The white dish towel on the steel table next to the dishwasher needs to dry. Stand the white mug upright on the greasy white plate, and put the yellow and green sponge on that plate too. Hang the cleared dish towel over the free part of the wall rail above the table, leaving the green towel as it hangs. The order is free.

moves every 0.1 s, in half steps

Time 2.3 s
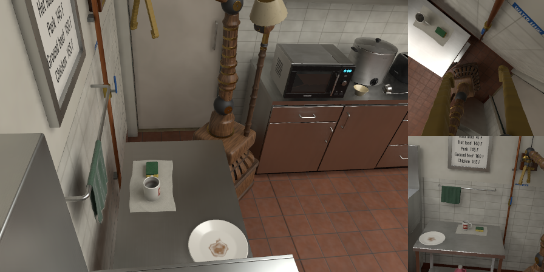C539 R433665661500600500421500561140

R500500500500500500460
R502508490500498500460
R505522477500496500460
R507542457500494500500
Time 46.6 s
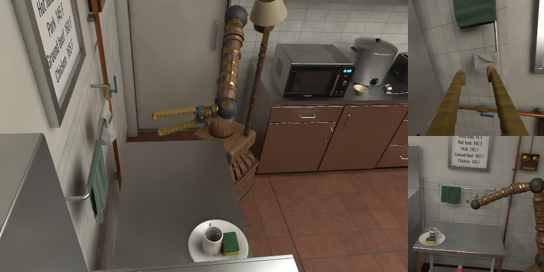C539 R461722538404526489474403498070

hold
hold
hold
hold
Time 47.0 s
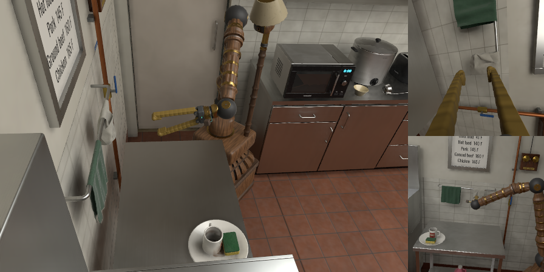C539 R461722538404526489474403497070

hold
hold
hold
hold
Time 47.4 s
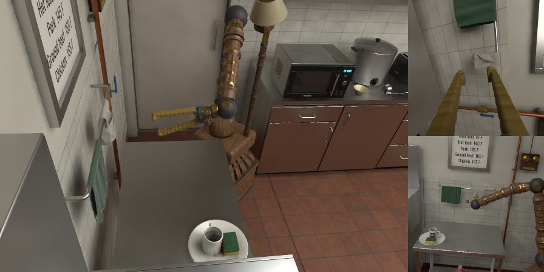C539 R461722538404526489474403497070

hold
hold
hold
hold
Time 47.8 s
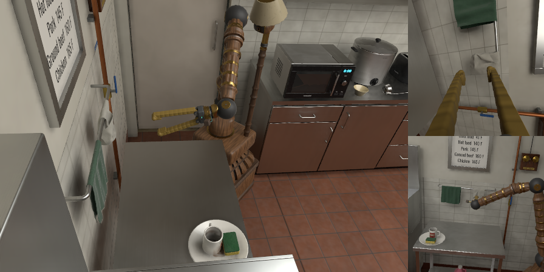C539 R461722538404526489474403497070

done
